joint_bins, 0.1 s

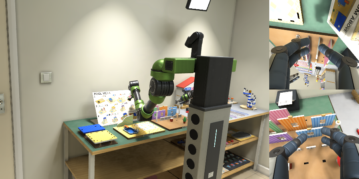R joints 41 12 125 65 -105 71, 547 -418 174, 79 -8 -61, -9 -100 2, 29, tips 0 -24 146, 12 22 147, -12 22 147. L joints -17 40 86 12 -87 -151, 665 -56 149, -15 -45 -88, 99 -7 -13, 18, tips 0 18 145, 12 -17 146, -12 -17 146. Torso joints 505. Base. Camera -938 1119 680, 81 -56 -19, -56 -83 5

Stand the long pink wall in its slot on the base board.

128 128 128 128 128 128 59 128 128 128 128 128 128 128 128 128 123 137 112 125 136 131 36 128 128 128 128 128 128 128 128 128 128 128 128 128
